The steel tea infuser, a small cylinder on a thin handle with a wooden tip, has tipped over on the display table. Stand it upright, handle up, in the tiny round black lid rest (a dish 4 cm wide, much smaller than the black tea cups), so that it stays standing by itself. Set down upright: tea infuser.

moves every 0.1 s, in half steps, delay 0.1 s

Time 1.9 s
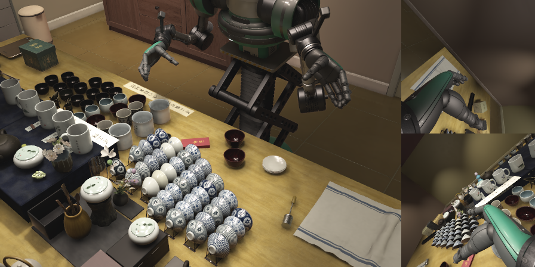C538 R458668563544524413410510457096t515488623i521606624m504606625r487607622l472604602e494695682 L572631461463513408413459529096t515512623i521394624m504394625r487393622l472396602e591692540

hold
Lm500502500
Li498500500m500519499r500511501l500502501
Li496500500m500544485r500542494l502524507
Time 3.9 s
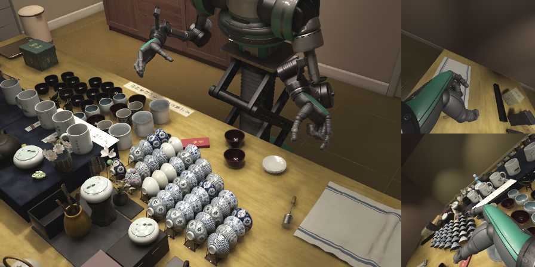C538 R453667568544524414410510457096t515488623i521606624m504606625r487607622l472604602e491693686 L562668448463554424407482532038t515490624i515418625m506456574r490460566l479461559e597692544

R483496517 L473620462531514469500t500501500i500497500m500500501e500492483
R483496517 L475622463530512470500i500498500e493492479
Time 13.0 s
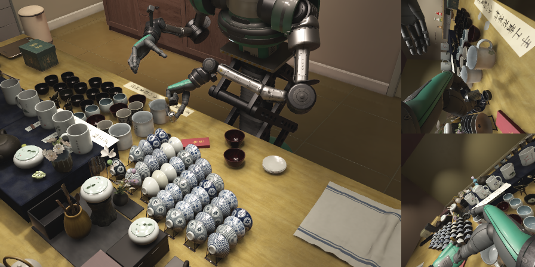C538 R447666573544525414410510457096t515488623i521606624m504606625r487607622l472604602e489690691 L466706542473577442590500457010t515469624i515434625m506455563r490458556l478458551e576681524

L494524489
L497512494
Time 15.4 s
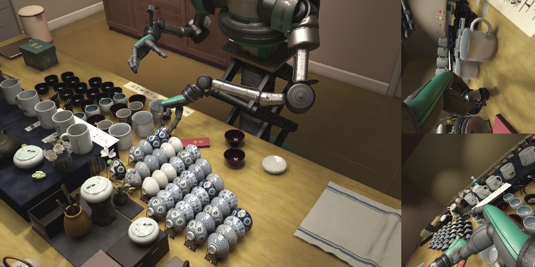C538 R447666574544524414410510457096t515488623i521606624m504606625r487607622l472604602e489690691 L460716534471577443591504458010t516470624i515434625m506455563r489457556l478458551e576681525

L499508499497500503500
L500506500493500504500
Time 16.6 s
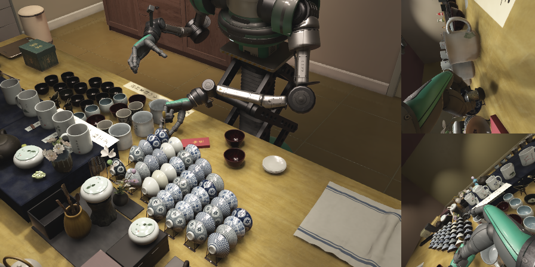C538 R447666574544524414410510457096t515488623i521606624m504606625r487607622l472604602e489690691 L460719535463557427590503457010t516470624i516434625m506455563r489457556l478458551e579687531

hold
hold
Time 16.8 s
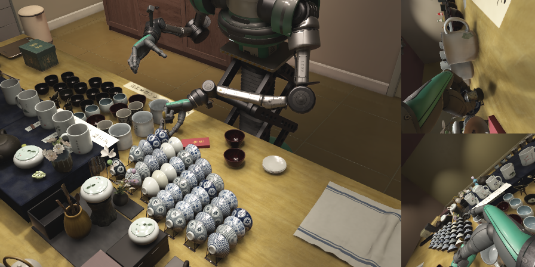C538 R447666573544524414410510457096t515488623i521606624m504606625r487607622l472604602e489690691 L460720535463557427590504457010t515470624i516434625m506455563r489457556l478458551e579687532

hold
Lt501494499i500506499
L500500500t501500500i501500500
Lt500501500i500499500
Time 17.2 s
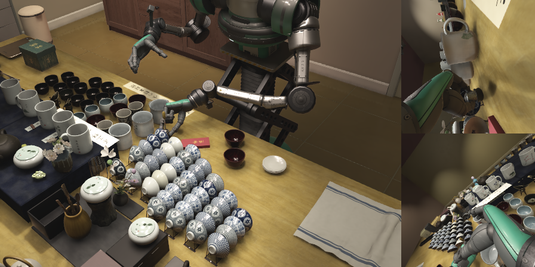C538 R447666574544524414410510457096t515488623i521606624m504606625r487607622l472604602e489690691 L460720535463557427590504457010t515470624i516434625m506455563r489457556l478458551e579687532

Lt500502500i500498500
Lt500502500i500498500
Lt500503500i500497500
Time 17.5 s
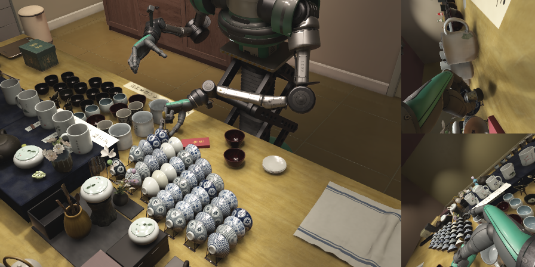C538 R447666574544524414410510457096t515488623i521606624m504606625r487607622l472604602e489690691 L460720535463557427590503457013t515472624i515432625m506455563r489457556l478458551e579687532

Lt500509500i500492500m500501504r500501502l501502502
Lt500514500i499487500m500502507r500502506l501502503
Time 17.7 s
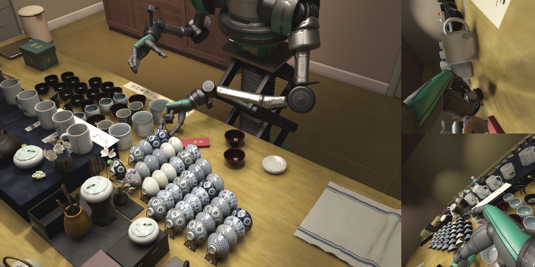C538 R447666574544524414410510457096t515488623i521606624m504606625r487607622l472604602e489690691 L460720535463557427590503457016t515474624i516430625m506455563r489457556l478458551e579687532

Lm500501509r500501505l501502506
Li500494500r500501503
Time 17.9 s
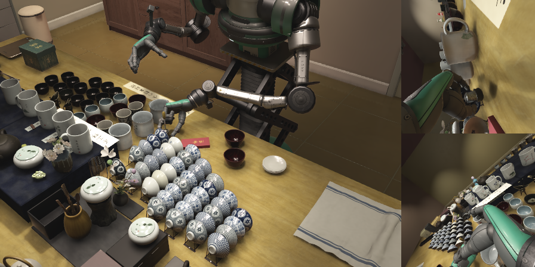C538 R447666574544524414410510457096t515488623i521606624m504606625r487607622l472604602e489690691 L460720535463557427590503457028t515483625i515422626m506457568r490459560l478460553e579687532

Lt500503500m500499504r500500502
Lr500500502l500500502
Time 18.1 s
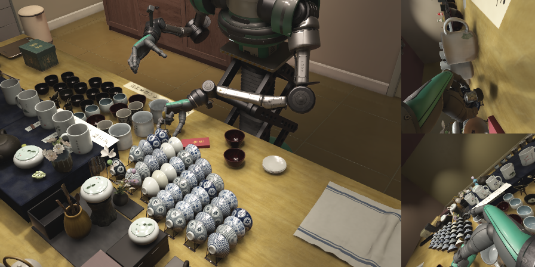C538 R447666574544524414410510457096t515488623i521606624m504606625r487607622l472604602e489690691 L460720535463557427590503457034t514487624i515419626m506457572r490459562l479461557e579687532

Lm500500502r500500502l500500502
Lr500500502
Lr500500502
Ll501500501
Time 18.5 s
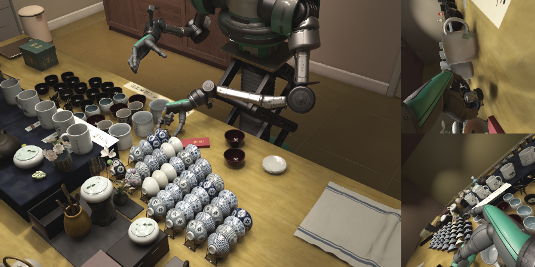C538 R447666574544524414410510457096t515488623i521606624m504606625r487607622l472604602e489690691 L460720535463557427590503457035t514488624i515419626m506457574r490459564l478461559e579687532

L503496503
L504492507r500501501
L508482517
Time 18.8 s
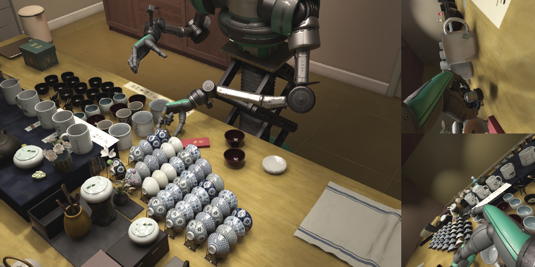C538 R447666574544524414410510457096t515488623i521606624m504606625r487607622l472604602e489690691 L460720535463557427590503457035t514488624i515419626m506457574r490459565l479461559e579687532

L513470527
L521458538
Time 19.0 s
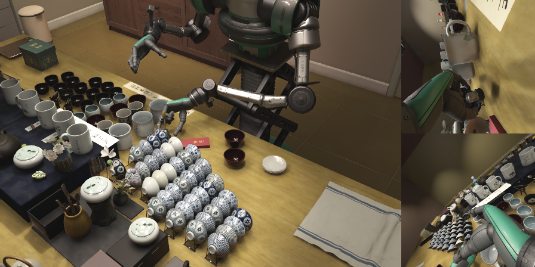C538 R447666573544524414410510457096t515488623i521606624m504606625r487607622l472604602e489690691 L461718537463557427590504457035t514488624i515419626m506457574r490460566l479461559e580687532

L525448548
L527446552e499504504
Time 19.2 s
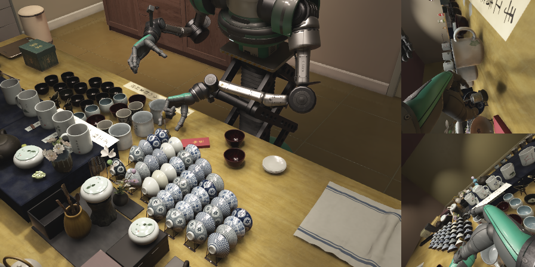C538 R447666573544524414410510457096t515488623i521606624m504606625r487607622l472604602e489690691 L464713541463558427590504457035t514488624i515419626m506457574r490460566l479461559e581688532

L524446552e493504504
L521456544500498500500
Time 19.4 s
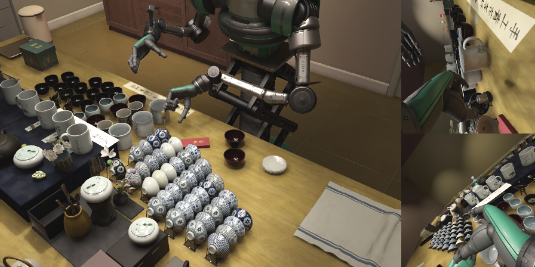C538 R447666574544524414410510457096t515488623i521606624m504606625r487607622l472604602e489690691 L466709546463558427590504457035t514488624i515419626m506457574r490460566l479461559e580688532

L517464534
L511478523
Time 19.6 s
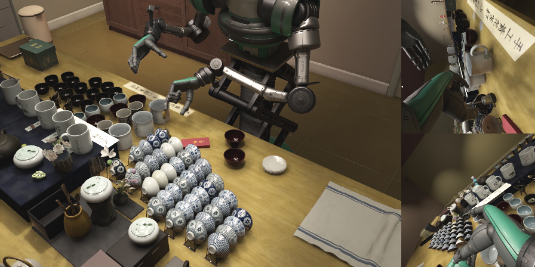C538 R447666574544524414410510457096t515488623i521606624m504606625r487607622l472604602e489690691 L468704550463557427590504457035t514488624i515419626m506457574r490460566l479461559e580688533

hold
hold
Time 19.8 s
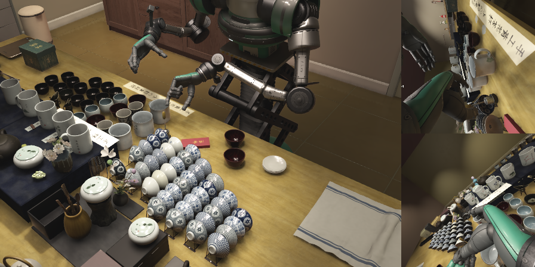C538 R447666574544524414410510457096t515488623i521606624m504606625r487607622l472604602e489690691 L469702553463557427590504457035t514488624i515419626m506457574r490460566l479461559e579689534

hold
hold
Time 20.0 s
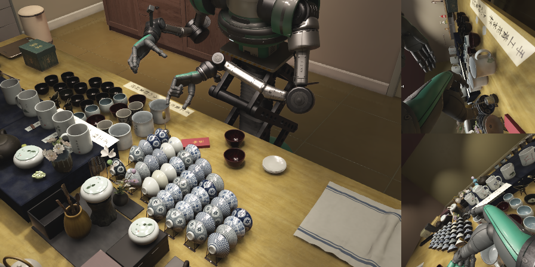C538 R447666574544524414410510457096t515488623i521606624m504606625r487607622l472604602e489690691 L470702553463557427590504457035t514488624i515419626m506457574r490460566l479461559e579689534

hold
hold
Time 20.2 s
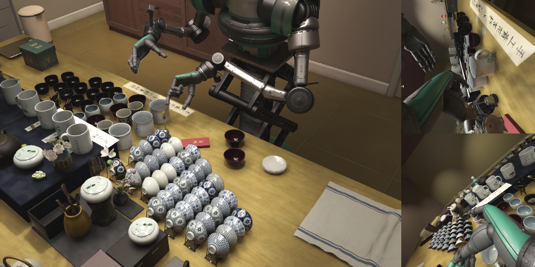C538 R447666573544524414410510457096t515488623i521606624m504606625r487607622l472604602e489690691 L469702553463557427590504457035t514488624i515419626m506457574r490460566l479461559e579689534

hold
hold
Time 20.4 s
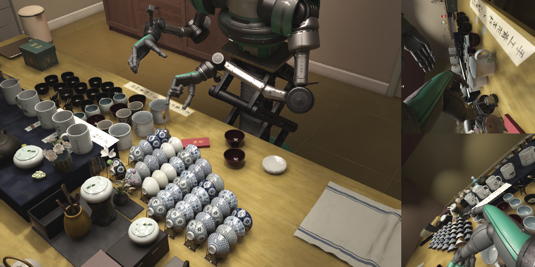C538 R447666574544524414410510457096t515488623i521606624m504606625r487607622l472604602e489690691 L469702553463557427590504457035t514488624i515419626m506457574r490460566l479461559e579689534

hold
hold
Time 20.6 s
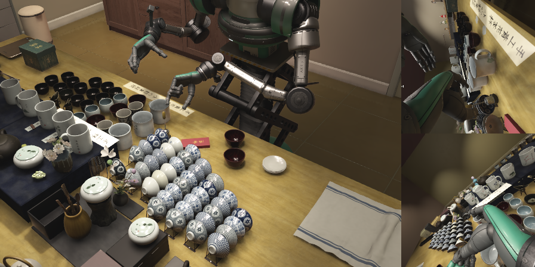C538 R447666573544524414410510457096t515488623i521606624m504606625r487607622l472604602e489690691 L469702553463557427590504457035t514488624i515419626m506457574r490460566l479461559e579689534

done
